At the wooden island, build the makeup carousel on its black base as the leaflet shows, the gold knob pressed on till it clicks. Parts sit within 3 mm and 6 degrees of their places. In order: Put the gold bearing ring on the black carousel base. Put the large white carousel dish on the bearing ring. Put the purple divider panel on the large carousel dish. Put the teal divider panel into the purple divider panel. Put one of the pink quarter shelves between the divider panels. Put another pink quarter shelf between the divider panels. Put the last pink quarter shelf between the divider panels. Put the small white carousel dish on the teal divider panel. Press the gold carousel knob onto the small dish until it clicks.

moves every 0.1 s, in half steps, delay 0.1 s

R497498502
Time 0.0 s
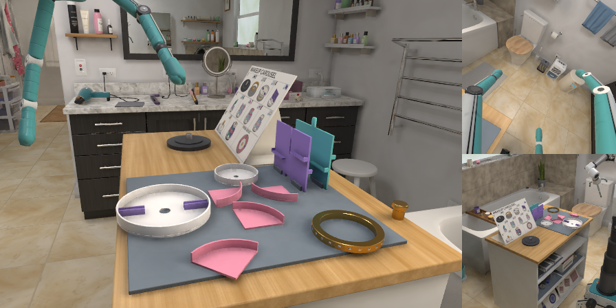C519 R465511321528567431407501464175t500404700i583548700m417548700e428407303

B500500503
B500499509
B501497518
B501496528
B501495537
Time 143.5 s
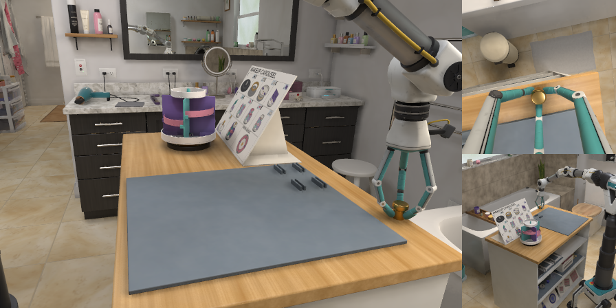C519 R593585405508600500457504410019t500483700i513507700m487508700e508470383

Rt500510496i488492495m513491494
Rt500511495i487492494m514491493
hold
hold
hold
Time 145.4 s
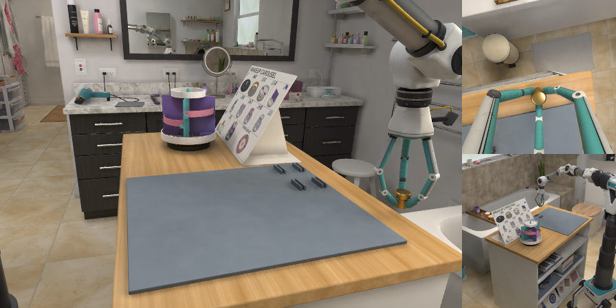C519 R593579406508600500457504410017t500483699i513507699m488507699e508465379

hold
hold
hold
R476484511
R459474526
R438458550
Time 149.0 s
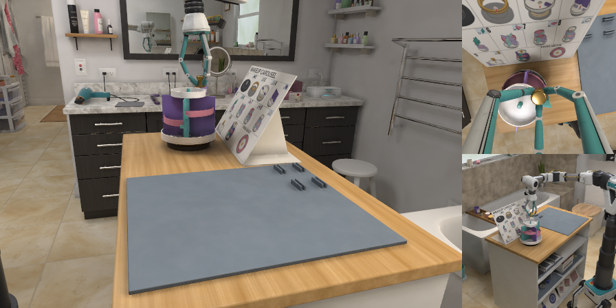C519 R474532522509600497461501408017t500483699i513507699m488507699e494469442

R447514546
R470514523
hold
hold
hold
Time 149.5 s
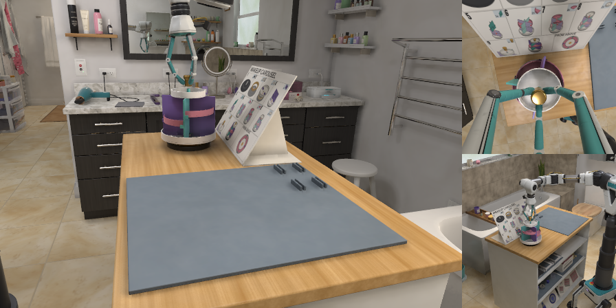C519 R466534530509600497462501408017t500483699i513507699m488507699e489470448

hold
hold
hold
R500498497
R502500496
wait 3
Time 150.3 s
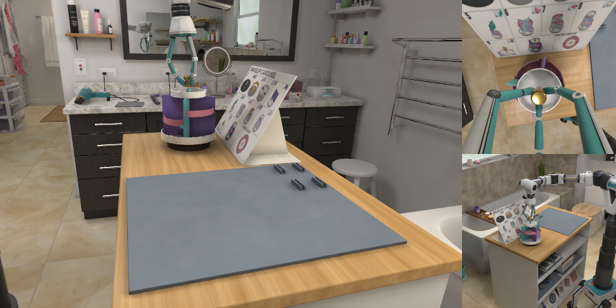C519 R466535530509600497462501408017t500483699i513507699m488507699e489471448

hold
R498496497499500498500
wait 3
R496500495
R495502494
hold
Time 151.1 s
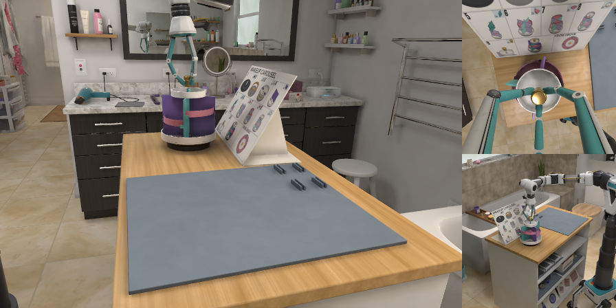C519 R466535529510599497462501408017t500483699i513507699m488507699e489471448

hold
R496498495
hold
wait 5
R497502500501500502500
R497510500
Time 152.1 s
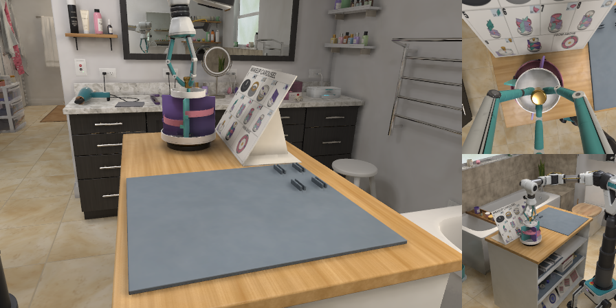C519 R466536529510599497462501408017t500483699i513507699m488507699e489471448

R497516500
R499520498
R496520498
R496522498
hold
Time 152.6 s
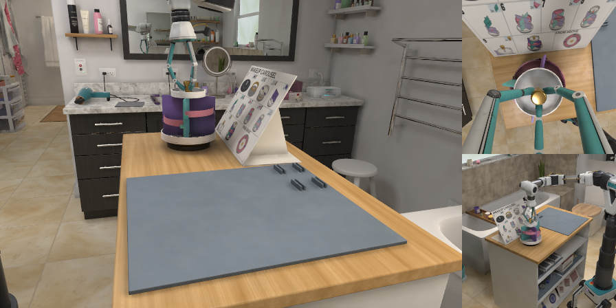C519 R466540529509600497462501408017t500483699i513507699m488507699e489473447

R498508497
hold
hold
Rt500503500i494497498m505497499
Rt500515495i479488491m520488492
Rt500527489i465480481m534480482
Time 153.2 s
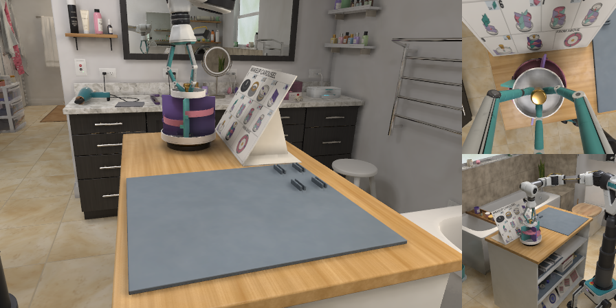C519 R466541529509600497462501408018t500483699i512507699m488507699e489473447

Rt500531486i461477478m539478478
Rt500529488i463477479m537478479
Rt500530488i461475478m538476478
Rt500532486i459474475m540474475
Ri458473475m541474475
Ri459473475
Ri458473474
hold
Rt500536484i455471471m545471472
Rt500538482i452469468m547470469
R497500500i452469467m548470468
R497506500
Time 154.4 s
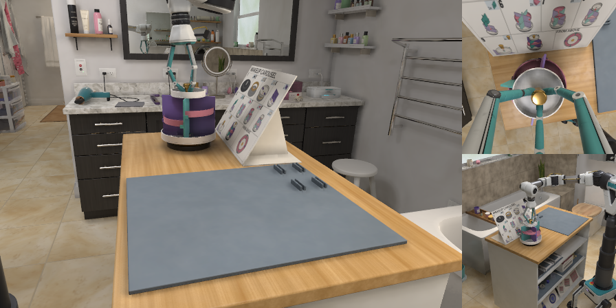C519 R466541529509600497462501408015t500485698i511508699m490508698e489473447

R496512498
R498520497
R499524498m546469468
R499524498
R499522498498500501500
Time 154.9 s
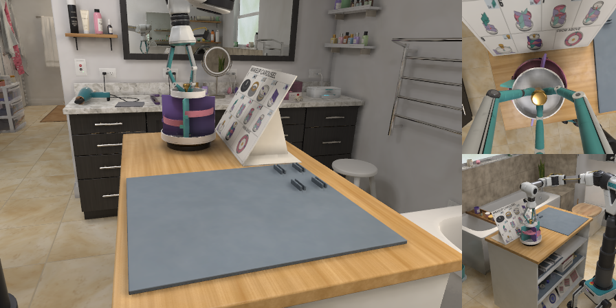C519 R466542529509600498462501408015t500484697i511507698m490508697e489474447

Rt500539482i450471468m547471470
hold
hold
R500512497
R500502497
R500494497
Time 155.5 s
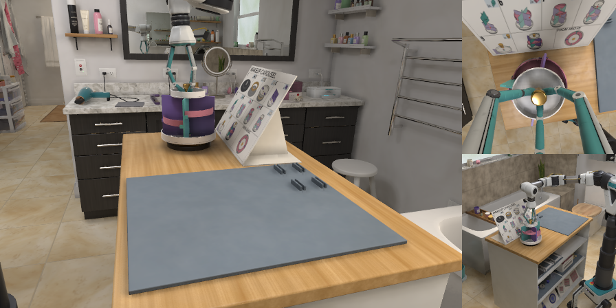C519 R465542529508600497462501408015t500484697i511507698m490508698e489474447

R500488497
hold
R498488497
Rm548470468
hold
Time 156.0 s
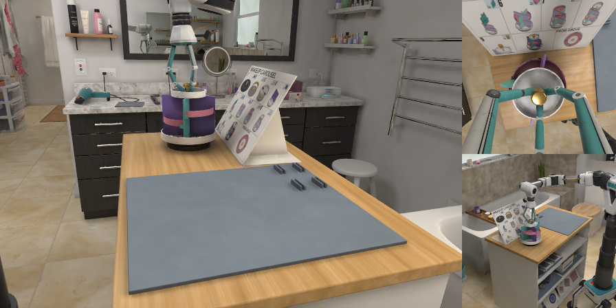C519 R466541529508600497462500408015t500485697i511508699m490508698e489473447

hold
R496494498
hold
hold
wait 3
R496500498t500520492i473483487m526484487
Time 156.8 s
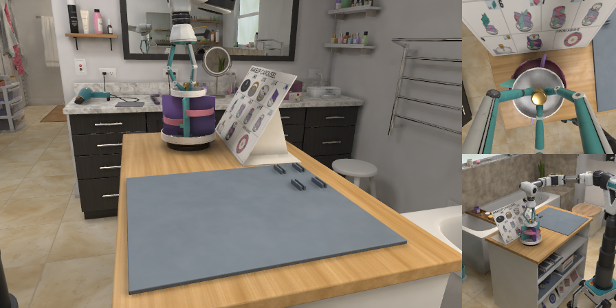C519 R466541529508600497462500408015t500485697i511508699m490508698e489473447

R496502498t500501500i500500501m500500501
Rt500499500i501500500m499500500
Rt500499500i501501500m499501500
Rt500499499i500501499
Rt500498499i501501499m499501499
Rt500490501i510506500m489506500
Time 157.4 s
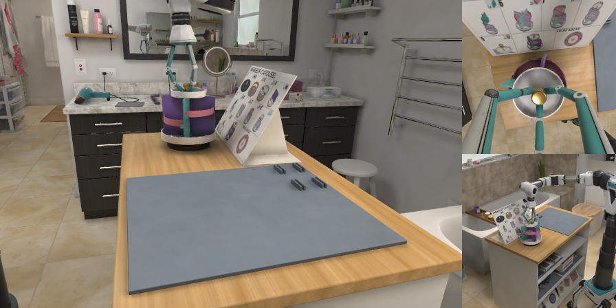C519 R466541529508600497462500408022t500481697i514510699m487509699e489473447

R498496497t500488502i512506500m488506500
R499478498t500492502m491504501
R498456497t500499501i503501500
R497432492502500499500
R492416483506500498500m499500500
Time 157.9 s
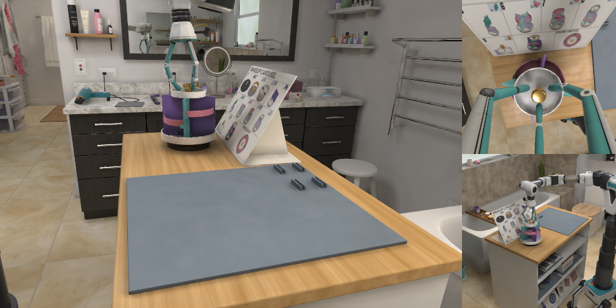C519 R466536529509600497462500408045t500471699i525515699m475515699e490471447

R484412457516500498500t500499500
R473418425525498496500t500499500
R464428397535498496500
R456438380539498495500
R455448376542498496500e559476367
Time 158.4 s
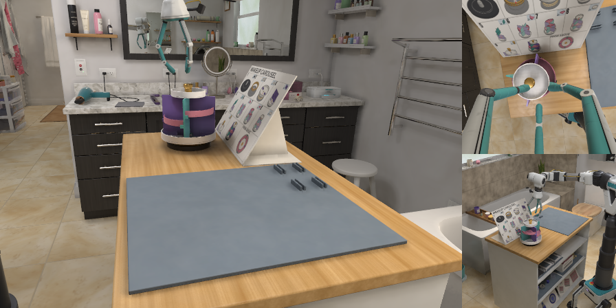C519 R461521516511598515463518409046t500470699i525515699m475515699e499467432

R454454381539498495500
R462464401530498497500
R468474426523498497500
R480484455
R487492477506500501500
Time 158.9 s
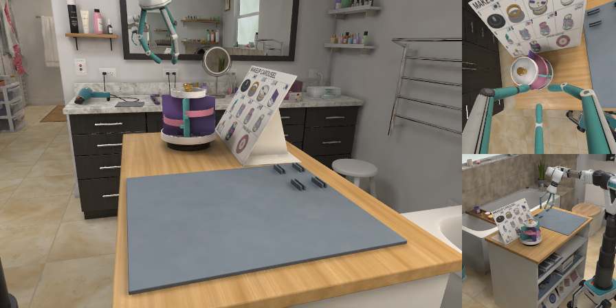C519 R455514500514592536465538415046t500470699i525515699m475515699e506463413

hold
hold
hold
hold
hold
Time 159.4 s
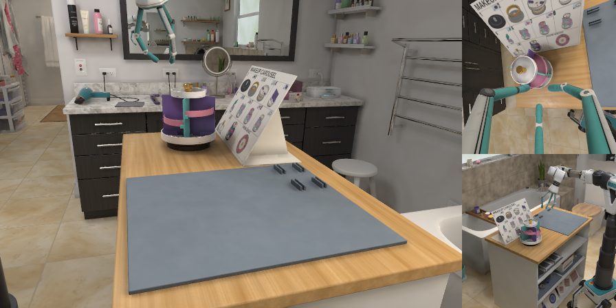C519 R454514499514592536464539415046t500470699i525515699m475515699e506463412

hold
hold
hold
hold
hold
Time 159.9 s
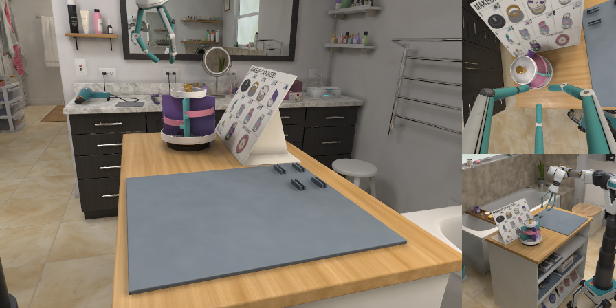C519 R454514499514592536464539415046t500470699i525515699m475515699e506463412

done
